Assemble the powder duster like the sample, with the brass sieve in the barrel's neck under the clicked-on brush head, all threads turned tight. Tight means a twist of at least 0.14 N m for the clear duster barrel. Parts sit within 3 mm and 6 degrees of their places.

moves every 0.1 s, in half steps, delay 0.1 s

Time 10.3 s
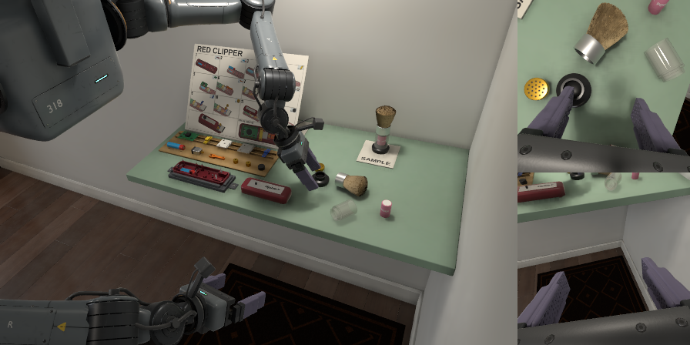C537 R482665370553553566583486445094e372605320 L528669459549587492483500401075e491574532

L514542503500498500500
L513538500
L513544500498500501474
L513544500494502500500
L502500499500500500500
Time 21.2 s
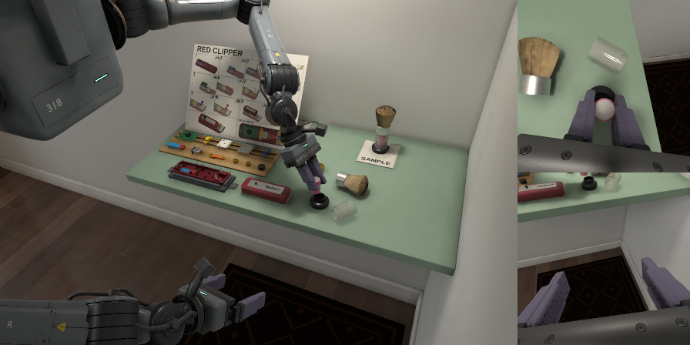C537 R482665370553553566583485445094e373605320 L528665447541583463433500426024e489572539

L501500497
L504502494
L508506493
L508506493
L506506494
L504506494
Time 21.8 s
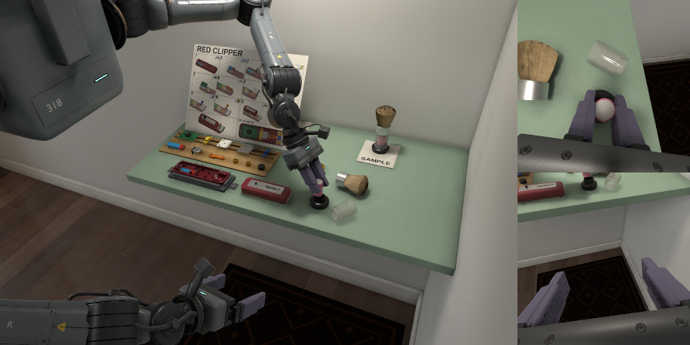C537 R482665370553553566583485445094e373605320 L529666445541583463433500426024e489572538

L505508496
L504510499
L502510499
L500510500
L500510500
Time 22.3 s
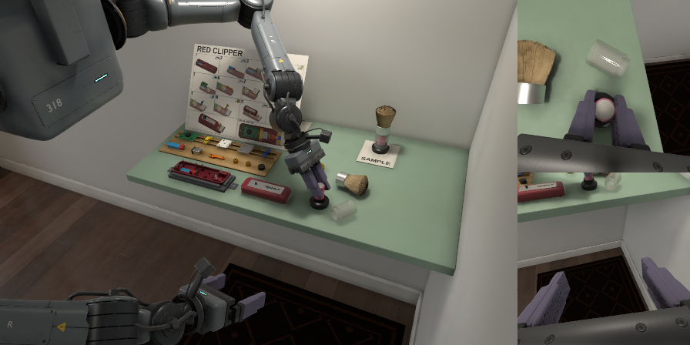C537 R482665370553554566583485445094e373605320 L530669444541583463433500426024e490573536

L500510500
L500508500
L500504500
hold
hold
L500502500501500502517
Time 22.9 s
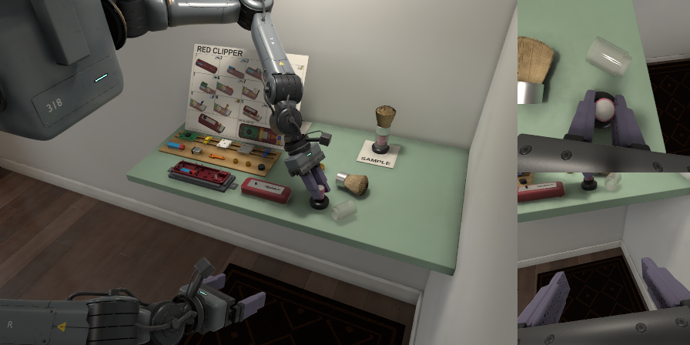C537 R482665370553553566583485445094e373605320 L530670444541583463433500426024e490575536

hold
hold
hold
hold
hold
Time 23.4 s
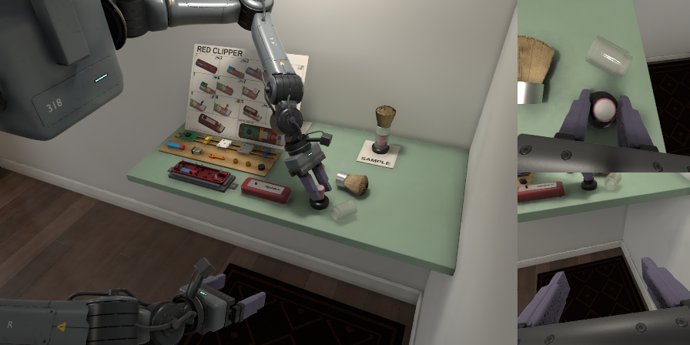C537 R482665370553553566583485445094e373605320 L530671444540584463433499426041e490575535

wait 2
L498496501
L493486505
L489470510e497480514
L485456516501502497500
L486452514508510493500
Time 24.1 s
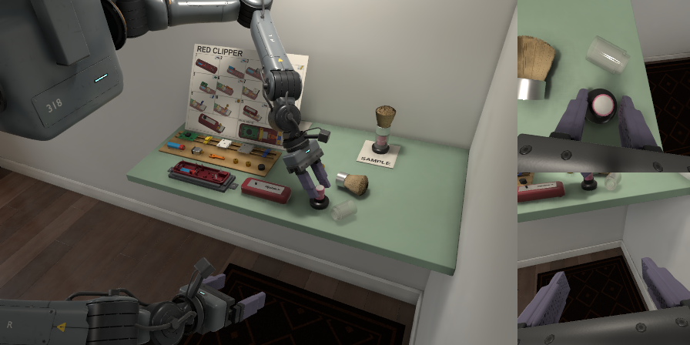C537 R482665370553554566583485445094e373605320 L529667445540584463432499426041e489572537

L489458504521520488500
L496470489536534481522
L503482478549546476500
L506490475555552476500
L509494473558554477500e523462392
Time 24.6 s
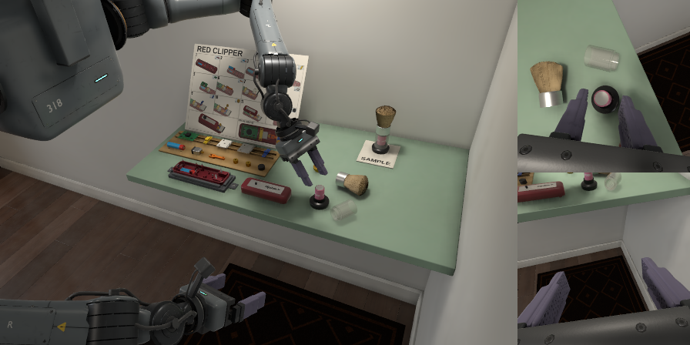C537 R482665370553553566582485445094e373605320 L527657445544586474418527449041e492565531

L512494474559556481500
L515494476560554485500
L515496477560554489500
L515498476562554495500
L517504477563554496500
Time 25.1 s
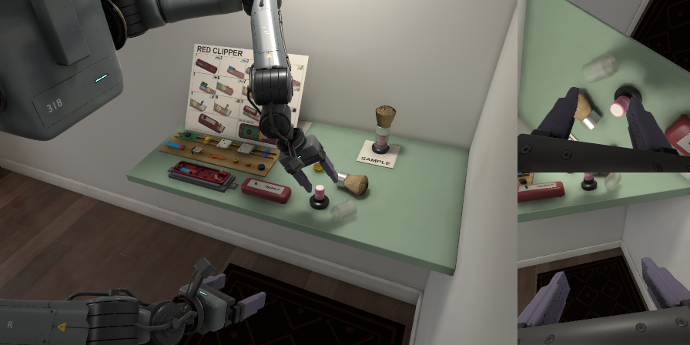C537 R482665370553553566583485445094e373605320 L530656438551586498416550520063e496556502

L519514476562552501500
L522524479562550505500
L523532481560548508500
L520530484550540508500
L512520487534528507500
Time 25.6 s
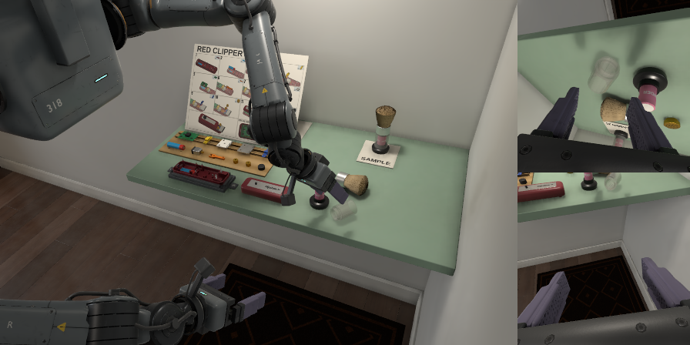C537 R482665370553554566583485445094e373605320 L537662432553581525444512582063e489560468

L507510495518516504500
L504504499507506502500
hold
hold
hold
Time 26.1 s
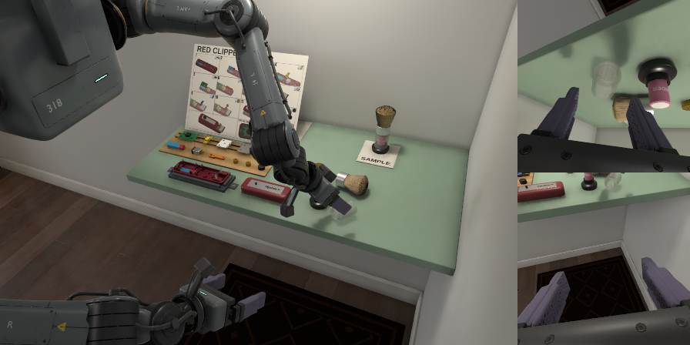C537 R482665370553553566583485445094e373605320 L538664431554579530452499588063e487562464

hold
L503508501
L506518504499498498500
L512530509
L516538509
L516542509
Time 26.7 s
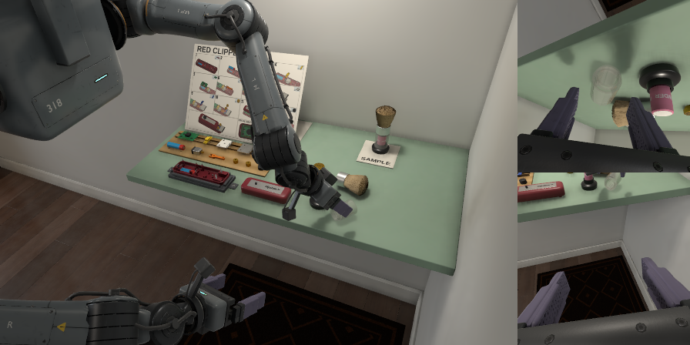C537 R482665370553554566583485445094e373605320 L540669432554579530452500587063e486567464

L513538508e500540506
L508528505
L506518506500498500475
L504508501
hold
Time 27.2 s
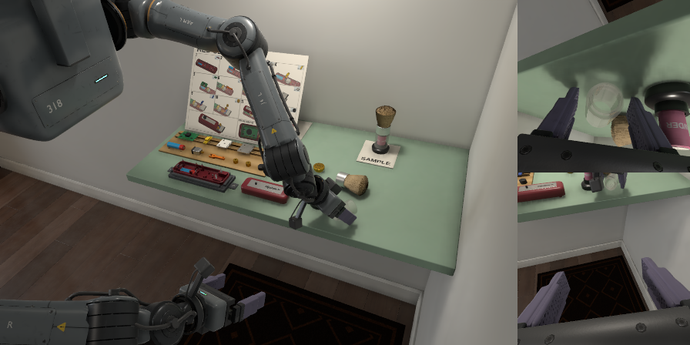C537 R482665370553553566583486445094e372605320 L543676434554579530451500587063e486574464

hold
hold
hold
L500500500500500500495
hold
